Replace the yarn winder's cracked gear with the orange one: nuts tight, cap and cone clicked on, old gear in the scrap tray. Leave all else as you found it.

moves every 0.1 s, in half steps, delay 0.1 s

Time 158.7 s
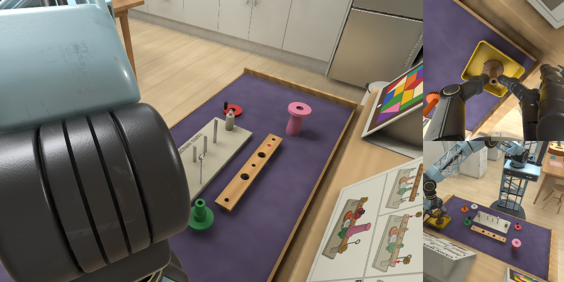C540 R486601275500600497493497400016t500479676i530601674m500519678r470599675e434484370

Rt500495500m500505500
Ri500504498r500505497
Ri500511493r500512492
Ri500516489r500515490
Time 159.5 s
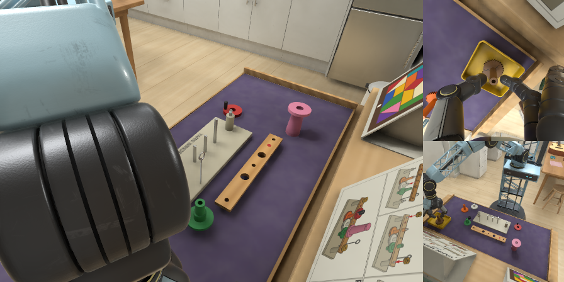C540 R486601275500600497493497400026t500474676i530614666m500524678r470621660e434484370

R500498500i500505496r500502498
R500484500i500505496
R498468502t500497500i500505496m500502500r500501499
R497458505i500505495m500503500
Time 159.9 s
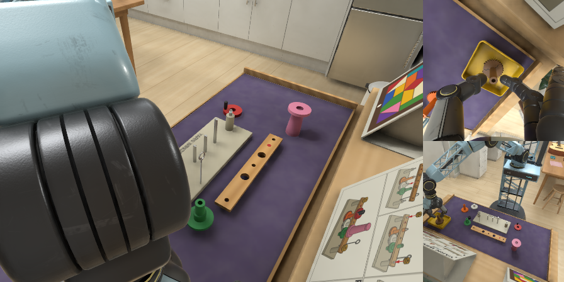C540 R486598275500600497493497400027t500474676i530620661m500524678r470624657e434482370

R492460514500496500500i500505496
R482466534500488500500
R469472556502482500500i500503497
R459478576502476500500i500504496
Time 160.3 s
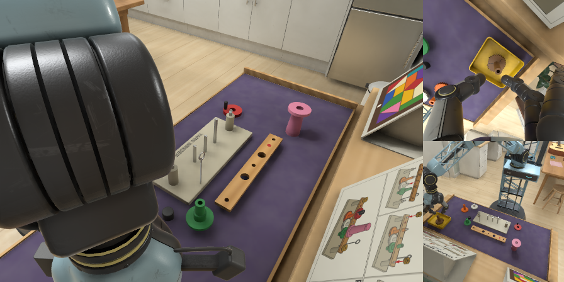C540 R482591282500600497500497400032t500472676i530622660m500527678r470624657e431472375

R454484585502474502500
R451488590502472502500i500503497
R451492592502472502500
R449496590504472501500
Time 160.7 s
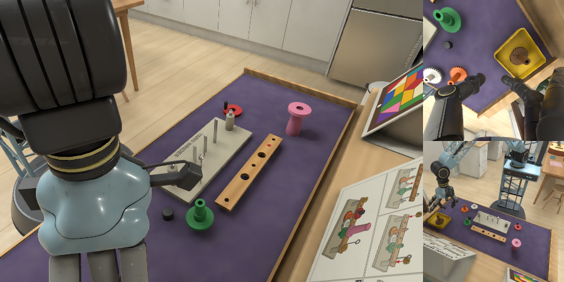C540 R472589300501600497520497402032t500471676i530620661m500527678r470624657e423455385

R449500590504472501500i500503497
R452504586504472501500
R457510579504474501500i500503497
R468516559502482502500i500503497
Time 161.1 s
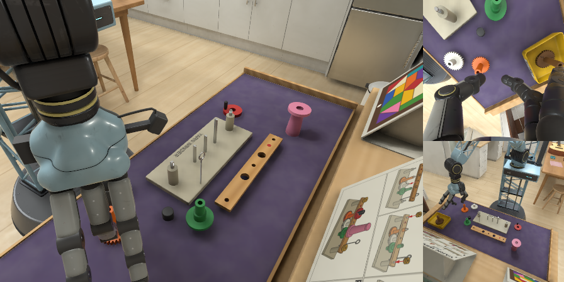C540 R463589318501600499539499408032t500471676i530619662m500527678r470624657e416444392

R480518536502488502500i500503497
R491512516i500503497
hold
R500500500
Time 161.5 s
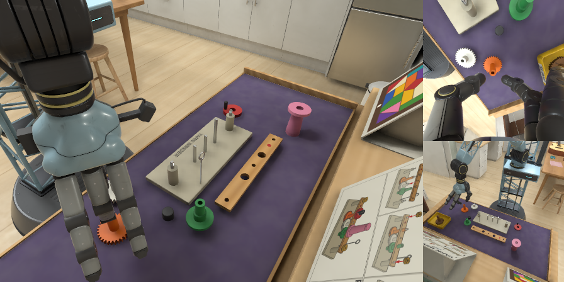C540 R460592322500600500544500410032t500471676i530616665m500527678r470624657e414443394

Ri500506495
R500502500t500501500i500509492m500499500
R500512500m500498500
R500524502t500505499i500505496m500492498r500497503
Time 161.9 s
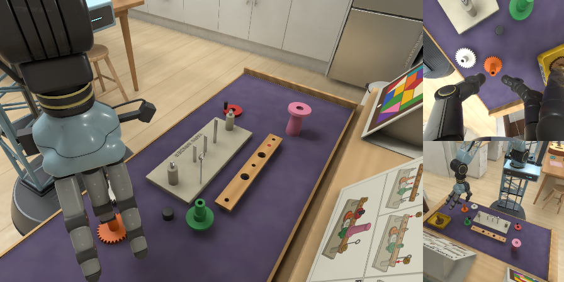C540 R460592322500600500544500410031t500472676i530619662m500526678r470624657e415443393

R500538502t500500501i500506495m500500501r500501500
R500544502t500504499i500504497m500494499r500498502
R500536500t500499500i500503497m500502501r500501499
R500522500
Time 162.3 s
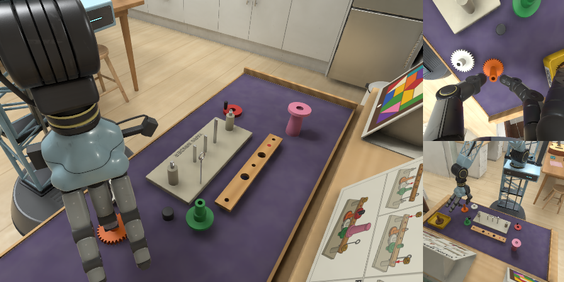C540 R460601323500600500544500410024t500474675i530623658m500521677r470623658e417447390

R500510500
Ri500501499
hold
Rt500501500m500498500
Rt500504500m500495500
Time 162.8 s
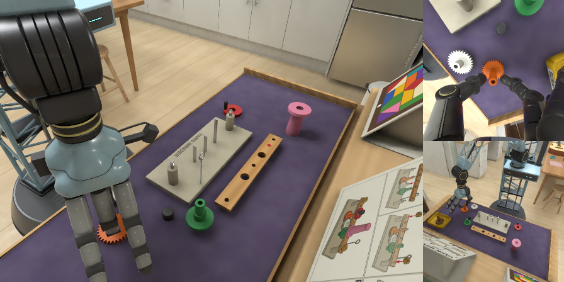C540 R460602323500600500544500410027t500473675i530624657m500524678r470625657e417448389

Rt500508500
Rt500504500m500495500
Rt500504500m500495500
Rt500499500m500499500
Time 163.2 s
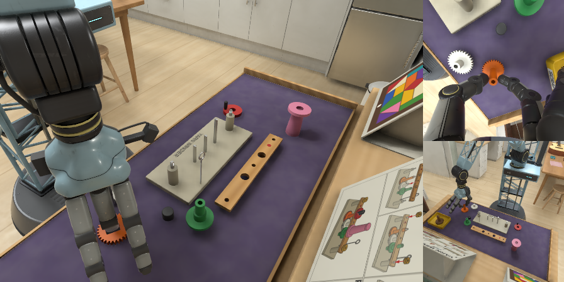C540 R460602323500600500544500410016t500478675i530624657m500518678r470625657e417448389

Rt500504499i500498501m500495498r500498502
Rt500508497i500493506m500488495r500493506
Rt500512496i500493506m500483493r500493506
Ri500492506m500485494r500492506
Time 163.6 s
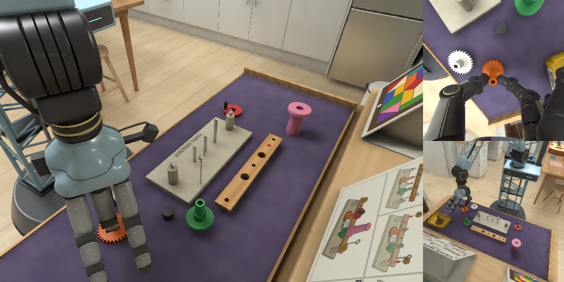C540 R460602323500600500544500410012t500480675i530619661m500515677r470619661e417448389

Ri500492506m500485494r500492506
Ri500492506r500492506
Ri500492505r500492505
R500496500i500492505r500492505
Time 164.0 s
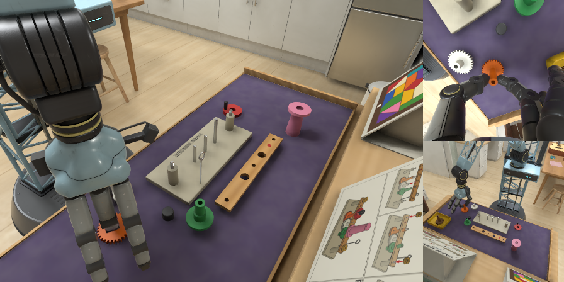C540 R460602323500600500544500410011t500481675i530610668m500515677r470610668e417448389

R500482502i500492505r500492505
R503462506i500492505r500492505
R516442522500494500500i500492504r500492504
R532430541500490500500
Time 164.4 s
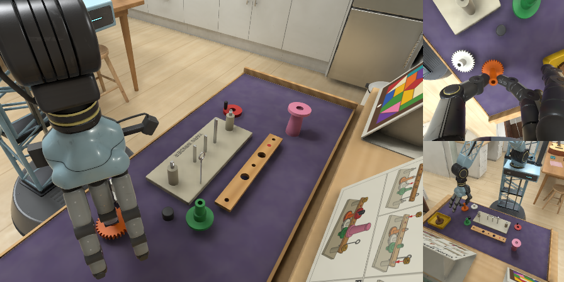C540 R460597323500600500544500410011t500481675i530601674m500515677r470602673e417446391

R547430561500486500500
R555440571500482500500i500497501r500497501
R563454578500480500500
R565464582500480500500
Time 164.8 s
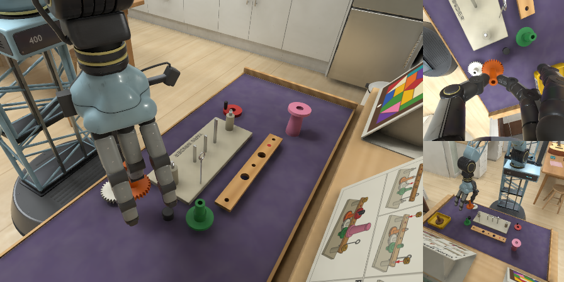C540 R470584336501600500554499416011t500481675i530596676m500515677r470596676e415438402

R566468586500478500500
R566474588500478500500
R566480588500478498500
R568484587500478498500
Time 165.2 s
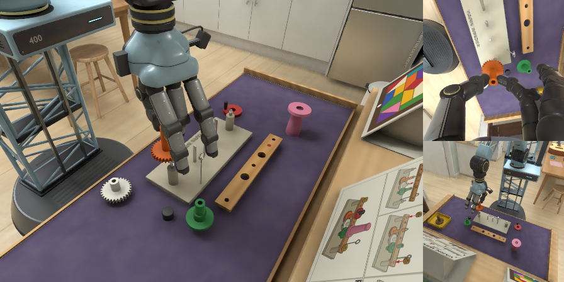C540 R485578356501600499567498426011t500481675i530595676m500515677r470595676e418433414

R570486587500478498500
R568490587500478500500
R566498586502480500500
R563504580502480500500
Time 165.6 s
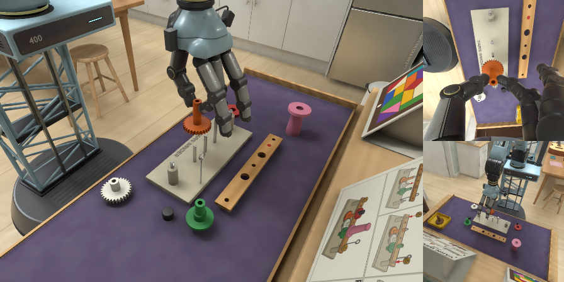C540 R500575374502600499578498438011t500481675i530595676m500515677r470595676e422432421

R547510561500484498500
R531514539500490498500
R513510518
hold
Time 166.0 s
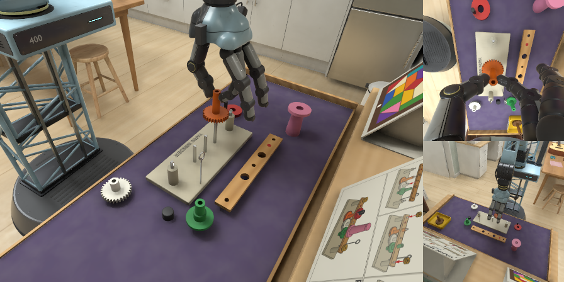C540 R507578383503600499583497444011t500481675i530595676m500515677r470595676e426433423

hold
hold
hold
hold
R498504500
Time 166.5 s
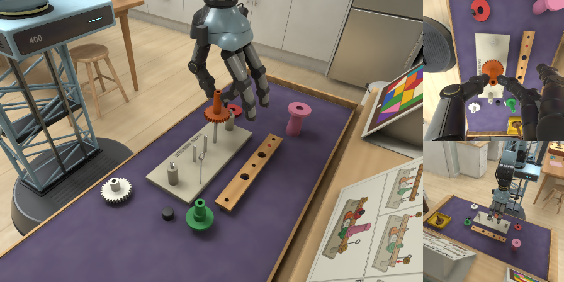C540 R507578383503600499583497444011t500481675i530595676m500515677r470595676e426433423

R498508500500500502500
R500512500e505506491
R502512500
R498512500
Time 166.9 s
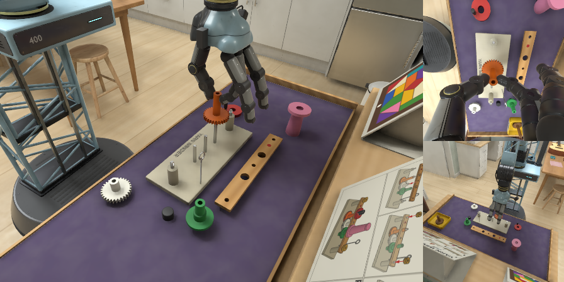C540 R507580383502600499583498444011t500481675i530595676m500515677r470595676e427434421

R498512500
R500510500
hold
hold
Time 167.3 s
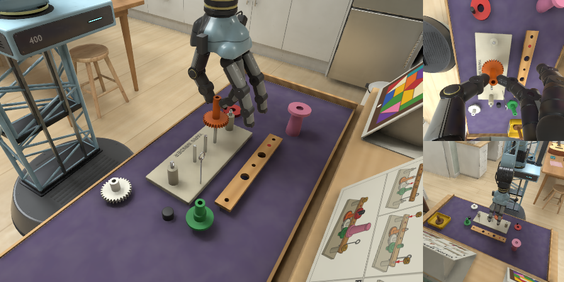C540 R507582383502600499583498444011t500481675i530595676m500515677r470595676e428435421

hold
hold
R500502500
R500514500
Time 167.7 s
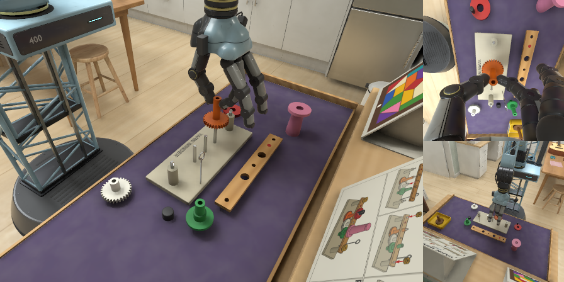C540 R507582383502600499583498444011t500481675i530595676m500515677r470595676e428435421

R500528500
R500542500
R500550500
R500552500
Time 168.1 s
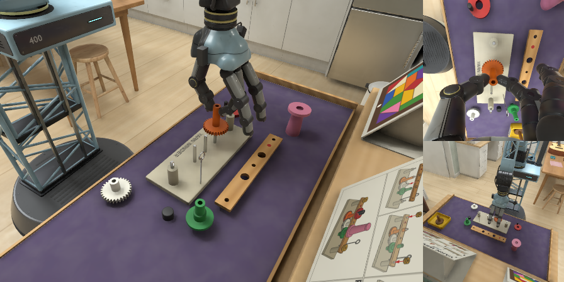C540 R507588383502600499583498444011t500481675i530595676m500515677r470595676e430437419

R500548500
R500538500
R500526500t500508498m500489496
R500514500t500503499m500496499
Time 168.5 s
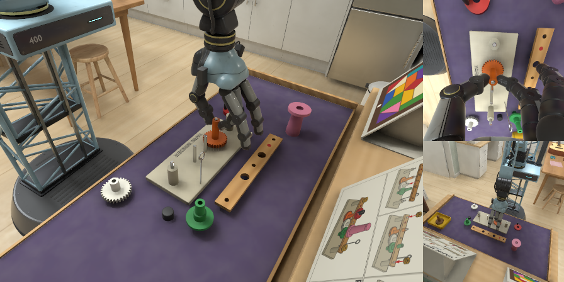C540 R507598383502600499583498444011t500481675i530595676m500515677r470595676e436442416

Rt500499500m500501500
hold
Rt500499500m500501500
hold
Rt500497500m500503500
Rt500495499m500505499
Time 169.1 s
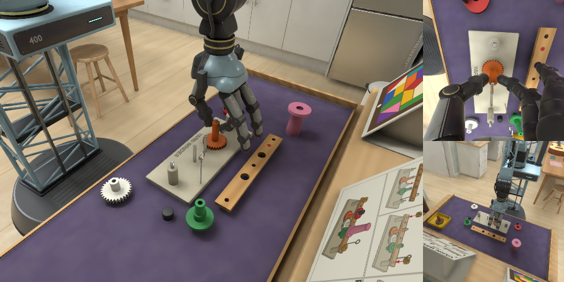C540 R507599383502600499583498444015t500479675i530595676m500518678r470595676e436442416

Rm500504499
Rt500498500i500513493m500503500r500513493
Rt500499501i500520489m500502501r500517491
Ri500520488m500502501r500517490
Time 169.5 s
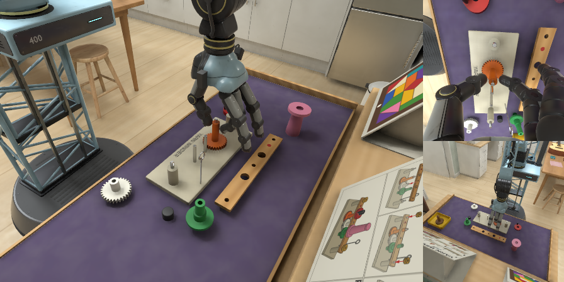C540 R507599383502600499583498444024t500475675i530601673m500522677r470601673e436442416

Ri500517488r500515490
Ri500511491r500513490
Ri500507494r500510492
R498496500i500504497
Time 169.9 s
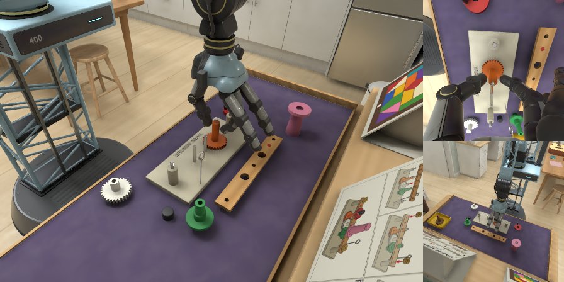C540 R507599383502600499583498444026t500474676i530622659m500523678r470622659e436442416

R498482500
R498466498t500498500m500503500
R493454495t500497500
R484452489
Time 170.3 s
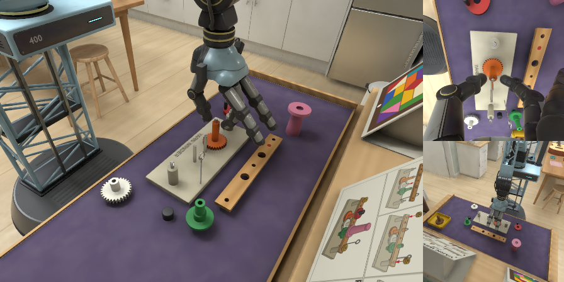C540 R506593382502600499583498444029t500473676i530625657m500525678r470624657e433439418

R462454470
R439462452
R422468437500500502500
R415474434
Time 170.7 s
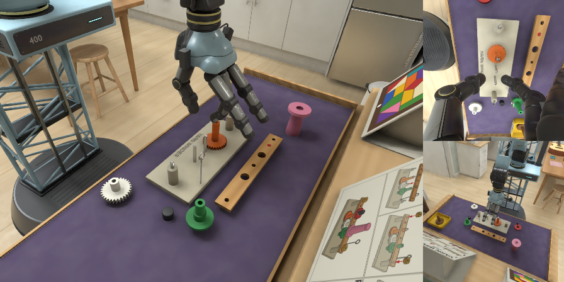C540 R497585376502600499583498444031t500471676i530625657m500526678r470624657e426435418

R413484434
R411490433500500502500
R411498431
R412504430500500502500
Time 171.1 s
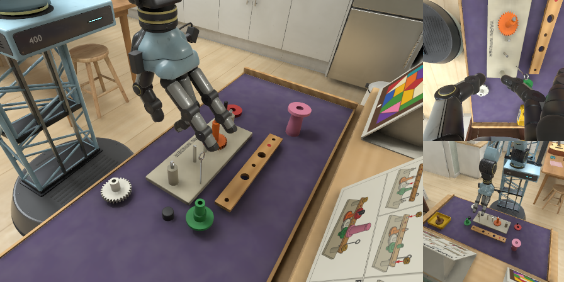C540 R479582362501600499583499444031t500471676i530625657m500526678r470624657e415431414

R413514432
R415526436500500502500
R427542444
R443554455
